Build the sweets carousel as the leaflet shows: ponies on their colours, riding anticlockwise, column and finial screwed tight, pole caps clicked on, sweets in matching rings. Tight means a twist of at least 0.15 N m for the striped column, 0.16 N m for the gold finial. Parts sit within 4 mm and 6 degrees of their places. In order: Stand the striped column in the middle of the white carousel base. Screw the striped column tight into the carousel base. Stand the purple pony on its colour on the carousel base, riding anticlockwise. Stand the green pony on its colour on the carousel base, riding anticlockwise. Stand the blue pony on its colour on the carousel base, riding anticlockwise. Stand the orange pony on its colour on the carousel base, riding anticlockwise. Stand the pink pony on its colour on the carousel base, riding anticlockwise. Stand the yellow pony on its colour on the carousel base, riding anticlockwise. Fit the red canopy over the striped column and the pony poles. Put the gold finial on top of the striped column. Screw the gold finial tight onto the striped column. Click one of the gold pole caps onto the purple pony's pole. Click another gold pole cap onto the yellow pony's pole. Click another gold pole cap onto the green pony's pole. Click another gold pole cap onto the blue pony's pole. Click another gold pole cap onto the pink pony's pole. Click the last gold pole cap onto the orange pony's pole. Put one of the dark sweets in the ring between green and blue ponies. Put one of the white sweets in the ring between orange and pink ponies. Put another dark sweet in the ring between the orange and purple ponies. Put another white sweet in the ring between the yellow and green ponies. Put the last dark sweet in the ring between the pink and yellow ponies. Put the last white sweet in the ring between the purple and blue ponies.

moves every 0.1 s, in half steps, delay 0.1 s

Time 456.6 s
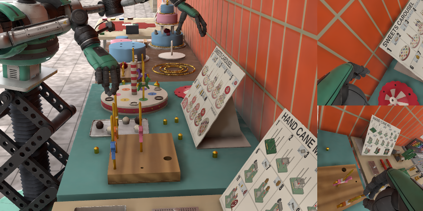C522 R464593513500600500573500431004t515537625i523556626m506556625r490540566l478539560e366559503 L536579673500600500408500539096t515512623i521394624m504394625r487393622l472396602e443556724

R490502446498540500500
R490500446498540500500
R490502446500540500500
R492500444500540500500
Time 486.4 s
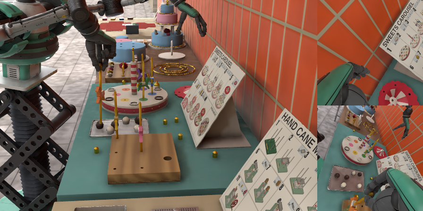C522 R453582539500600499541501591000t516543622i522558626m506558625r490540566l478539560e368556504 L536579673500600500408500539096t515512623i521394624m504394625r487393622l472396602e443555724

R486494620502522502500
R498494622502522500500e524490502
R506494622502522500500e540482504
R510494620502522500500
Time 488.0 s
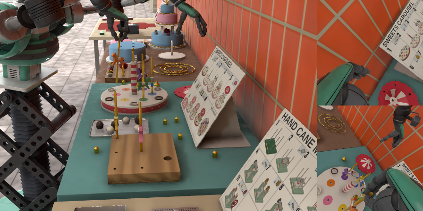C522 R459577634499600500585501552000t516543622i522558626m506558625r490540566l478539560e416536536 L536579673500600500408500539096t515512623i521394624m504394625r487393622l472396602e444556724

R512498616500522498500
R512514602502520498500
R510532584502518498500
R508552556500516498500e516506568
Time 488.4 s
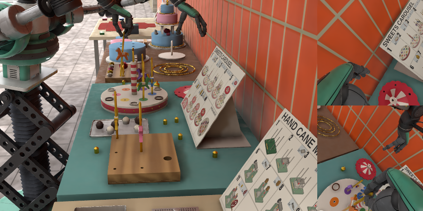C522 R461579657499600500592501540000t516543622i522558626m506558625r490540566l478539560e425530559 L536579674500600500408500539096t515512623i521394624m504394625r487393622l472396602e444556724

R506564534500514500500e512512546
R504560514500512500500
R500550504
R500532500502504498500
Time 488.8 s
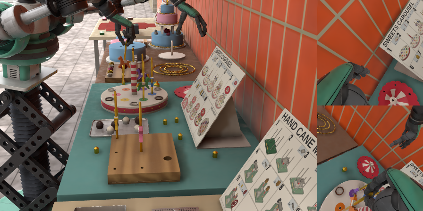C522 R462589663499600499595501532000t516543622i522558626m506558625r490540566l478539560e428533570 L536579673500600500408500539096t515512623i521394624m504394625r487393622l472396602e443556724

R500518500
R500508500
hold
hold
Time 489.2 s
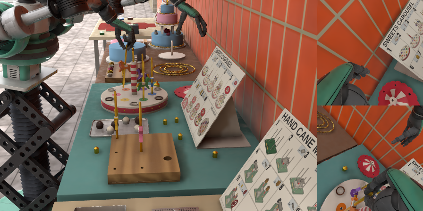C522 R462594663500600500595500530000t516543622i522558626m506558625r490540566l478539560e428535570 L536579673500600500408500539096t515512623i521394624m504394625r487393622l472396602e443556724

hold
hold
hold
hold
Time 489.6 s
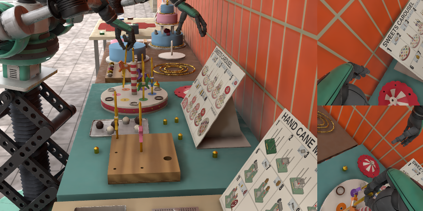C522 R462594663500600500595500530000t516543622i522558626m506558625r490540566l478539560e428535570 L536579673500600500408500539096t515512623i521394624m504394625r487393622l472396602e443556724

R500500500
R502502502
R506504504
R508504506
R508506506
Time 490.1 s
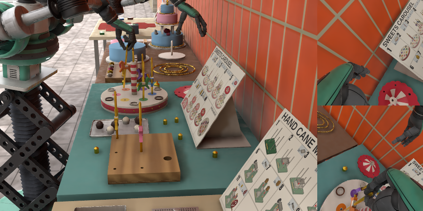C522 R463595664500600500595500530000t516543622i522558626m506558625r490540566l478539560e429535571 L536579673500600500408500539096t515512623i521394624m504394625r487393622l472396602e443556724

R508506506
R506506504
R504504504e504512502
Re504512502
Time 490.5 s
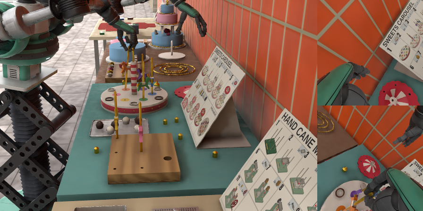C522 R464596665500600500595500530000t516543622i522558626m506558625r490540566l478539560e429536572 L536579673500600500408500539096t515512623i521394624m504394625r487393622l472396602e443556724

hold
hold
hold
hold
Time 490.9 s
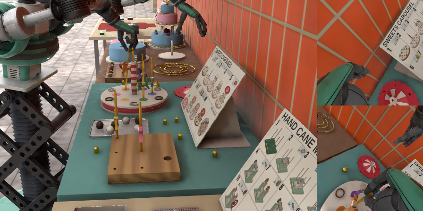C522 R464596665500600500595500530000t516543622i522558626m506558625r490540566l478539560e430538572 L536579673500600500408500539096t515512623i521394624m504394625r487393622l472396602e444556724

R498498498500500498500
R494498498
R490498496502500494500
R486496494504500492500
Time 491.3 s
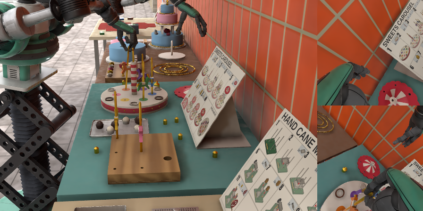C522 R464596665501600500595499530000t516543622i522558626m506558625r490540566l478539560e429537572 L536579673500600500408500539096t515512623i521394624m504394625r487393622l472396602e444556724

R484496492506500492500
R484496492506500492500
R488498496
R492498496502500496500
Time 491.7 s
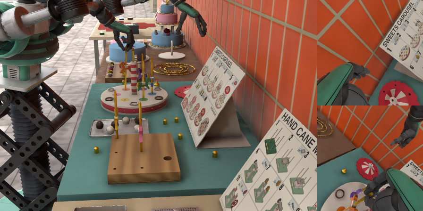C522 R461595664507600504595492530000t516543622i522558626m506558625r490540566l478539560e429537569 L536579673500600500408500539096t515512623i521394624m504394625r487393622l472396602e444556724

hold
hold
hold
R500500500
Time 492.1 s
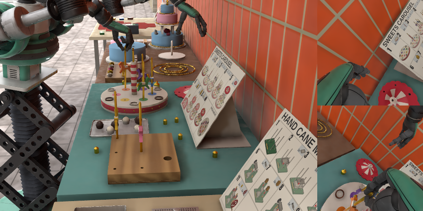C522 R460595663508600505595491530000t516543622i522558626m506558625r490540566l478539560e429536568 L536579673500600500408500539096t515512623i521394624m504394625r487393622l472396602e444556724

R500502502
R502504502
R502504500
hold
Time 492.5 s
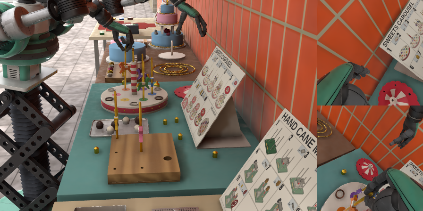C522 R461596664508600505595491530000t516543622i522558626m506558625r490540566l478539560e429537568 L536579673500600500408500539096t515512623i521394624m504394625r487393622l472396602e444556724

R500502500
hold
hold
hold
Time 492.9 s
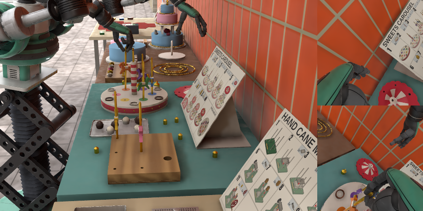C522 R461596664508600505595491530000t516543622i522558626m506558625r490540566l478539560e429537569 L536579673500600500408500539096t515512623i521394624m504394625r487393622l472396602e444556724

hold
hold
R500500500
R500502500
R500506500
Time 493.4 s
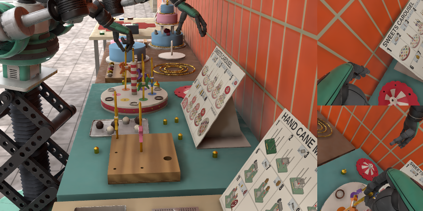C522 R461596664508600505595491530000t516543622i522558626m506558625r490540566l478539560e429537569 L536579673500600500408500539096t515512623i521394624m504394625r487393622l472396602e444556724

R500506500
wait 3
R500498500
hold
R500496500
R500494500
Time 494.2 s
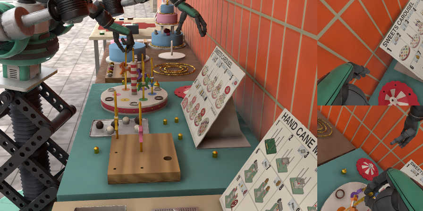C522 R461597664508600505595491530000t516543622i522558626m506558625r490540566l478539560e429537569 L536579673500600500408500539096t515512623i521394624m504394625r487393622l472396602e444556724

hold
hold
hold
hold
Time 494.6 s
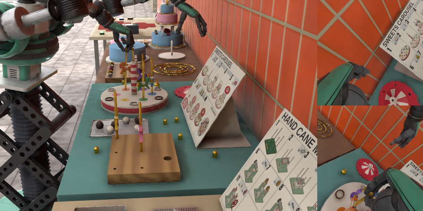C522 R461596664508600505595491530000t516543622i522558626m506558625r490540566l478539560e429537569 L536579673500600500408500539096t515512623i521394624m504394625r487393622l472396602e444556724

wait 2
R498498500
R498498502
R498500502
R500504502
R500506500
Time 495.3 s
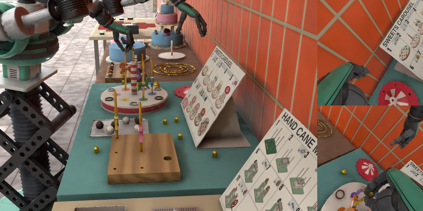C522 R461596664508600505595491530000t516543622i522558626m506558625r490540566l478539560e429537569 L536579673500600500408500539096t515512623i521394624m504394625r487393622l472396602e444556724

R500506500
hold
hold
hold
hold
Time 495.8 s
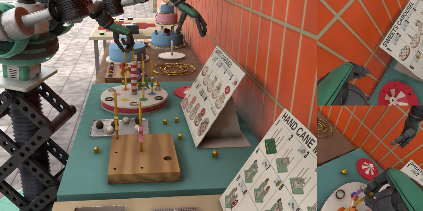C522 R461597664508600505595491530000t516544622i522558626m506558625r490540566l478539560e429538569 L536579673500600500408500539096t515512623i521394624m504394625r487393622l472396602e444556724

R500500500
R500498500
R500494500
hold
R500494500
hold
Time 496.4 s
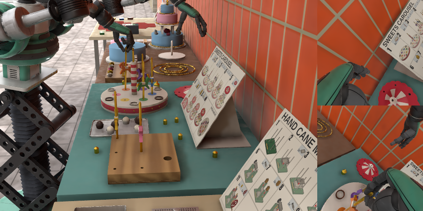C522 R461597664508600505595491530000t516544622i522558626m506558625r490540566l478539560e429537569 L536579673500600500408500539096t515512623i521394624m504394625r487393622l472396602e444556724

hold
hold
hold
hold
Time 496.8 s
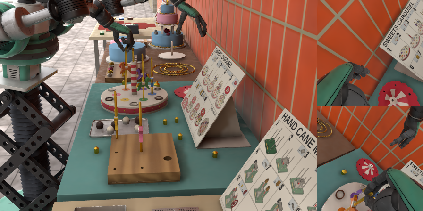C522 R461596664508600505595491530000t516544622i522558626m506558625r490540566l478539560e429537569 L536579673500600500408500539096t515512623i521394624m504394625r487393622l472396602e444556724

hold
R500500498
hold
R502500498
hold
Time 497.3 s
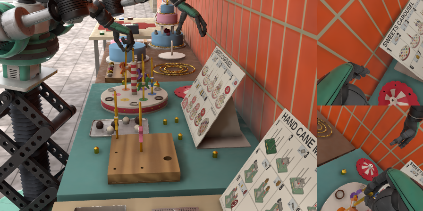C522 R461596664508600505595491530000t516544622i522558626m506558625r490540566l478539560e429537569 L536579673500600500408500539096t515512623i521394624m504394625r487393622l472396602e444556724

R502500500
hold
hold
hold
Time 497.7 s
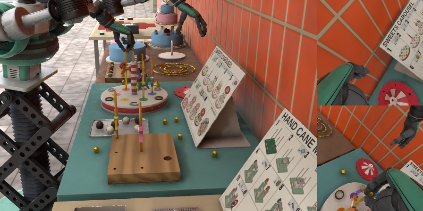C522 R462596664508600505595491530000t516544622i522558626m506558625r490540566l478539560e429537569 L536579673500600500408500539096t515512623i521394624m504394625r487393622l472396602e444556724

hold
hold
R500502500
R500504500
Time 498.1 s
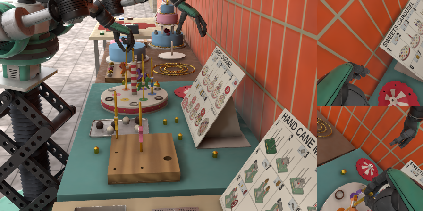C522 R462596664508600505595491530000t516544622i522558626m506558625r490540566l478539560e429537569 L536579673500600500408500539096t515512623i521394624m504394625r487393622l472396602e444556724

R500508500
R498508500
hold
hold
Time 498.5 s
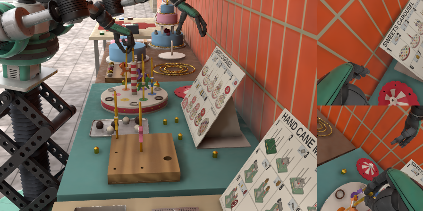C522 R462598664508600505595491530000t516544622i522558626m506558625r490540566l478539560e429538569 L536579673500600500408500539096t515512623i521394624m504394625r487393622l472396602e444556724

hold
R494508496500496500500
R488516494500492500500
R490522494500492500500e500504490
R494524496500492500500e500502494
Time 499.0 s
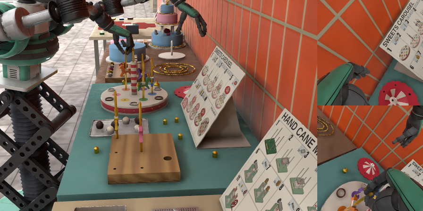C522 R460600663508600505594491533000t516544622i522558626m506558625r490540566l478539560e430539568 L536579673500600500408500539096t515512623i521394624m504394625r487393622l472396602e444556724

R496522498500494500500e502504498
R498518500500494500500
R500510500
hold
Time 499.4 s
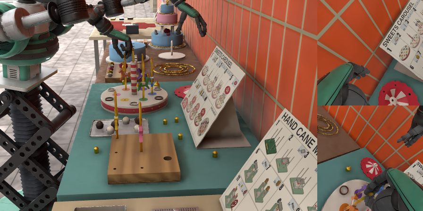C522 R459604663508600505592491537000t516543622i522558626m506558625r490540566l478539560e430540567 L536579673500600500408500539096t515512623i521394624m504394625r487393622l472396602e444556724

hold
Rt498490502i499500499m500499500
Rt500493501i499500500m500499500
Rt501492502m500501500
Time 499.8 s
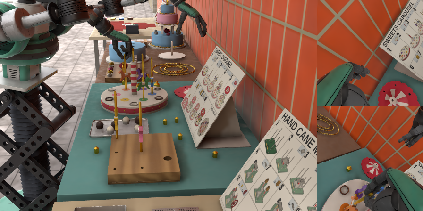C522 R459605663508600505592491538003t515540623i521558626m506558625r490540566l478539560e430540567 L536579673500600500408500539096t515512623i521394624m504394625r487393622l472396602e444556724

Rt501492501i499499500m500501500
Rt499491501i500499499
Rt498492501
Rt498491501
